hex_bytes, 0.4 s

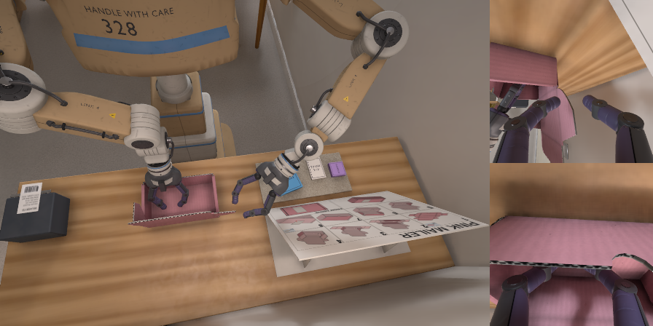R -165 733 167, 6 91 -41, 99 1 16, 31, tips 0 -25 149, 0 23 148. L 39 647 143, -63 58 -51, 63 0 -78, 30, tips 0 24 146, 0 -23 147. Base. Camera 754, 7 92 38, 100 -7 0

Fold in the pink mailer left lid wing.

800800800800800800C238008297EA8007B57EE800800800800800800C3A800800800800800800800800800
